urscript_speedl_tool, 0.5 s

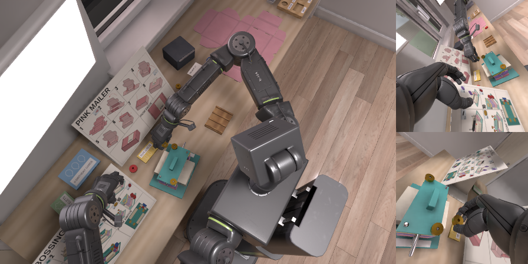R -110 1034 378, 0 100 1, -72 1 -70, 15, tips 12 24 105, 20 54 106, 4 50 105, -9 36 47, -18 35 43. L -228 854 161, 0 100 0, -17 0 -99, 40, tips 12 -13 104, 20 -66 105, 6 -66 105, -8 -34 55, -18 -33 50. Base. Camera 1178, 2 92 38, 100 -2 0

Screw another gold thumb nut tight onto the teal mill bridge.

speedl(in_tool([0.123, 0.148, 0.008, 0.00, -0.02, 0.19]), a=5) # right
rq_move(254) # right
set_thumb([-0.002, 0.000, -0.002]) # right
set_index([0.000, -0.001, -0.002]) # right
set_middle([0.000, 0.000, 0.000]) # right
set_ring([0.000, 0.000, 0.000]) # right
set_little([0.000, 0.000, 0.000]) # right
speedl(in_tool([-0.001, 0.001, 0.000, 0.00, 0.00, 0.00]), a=5) # left
rq_move(129) # left
set_thumb([0.000, 0.000, 0.000]) # left
set_index([0.000, 0.000, 0.000]) # left
set_middle([0.000, 0.000, 0.000]) # left
set_ring([0.000, 0.000, 0.000]) # left
set_little([0.000, 0.000, 0.000]) # left
set_base([0.000, 0.000, 0.000])
